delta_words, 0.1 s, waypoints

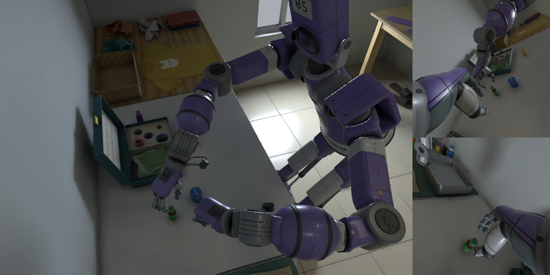R -159 873 549, 0 100 0, -70 0 -71, 41, tips 14 19 124, 23 75 126, 6 75 125, -10 40 66. L -32 783 432, -20 97 17, 75 26 -61, 13, tips 15 -27 124, 15 -67 126, 6 -44 74, -10 -40 66. Base. Camera 971, -3 72 69, 100 5 0

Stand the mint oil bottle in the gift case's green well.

R down 28 near 1 cw 1 open 1t500499500r500500498 L right 0 tipaway 0 open 1t500500499i499498500m500500499r500501500 B500500500
